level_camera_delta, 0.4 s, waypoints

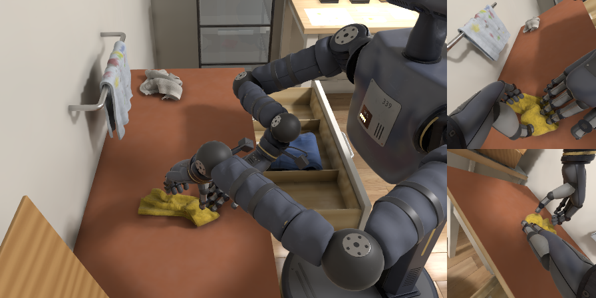R 56 803 769, -6 100 -3, -89 -7 -46, 30, tips 55 104 74, 27 144 97, 4 154 102, -18 145 97, -40 123 85. L -72 732 721, -1 100 1, 62 2 -78, 60, tips 15 -9 124, 21 -84 125, 4 -84 125, -13 -85 122, -28 -86 110. Base. Camera 1550, 0 63 77, 100 0 0

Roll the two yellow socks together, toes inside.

R500500500500500500499t500500500i500500500l500500500 L504499496504500504501t500499500i500500500m500499500r500500500l500501500
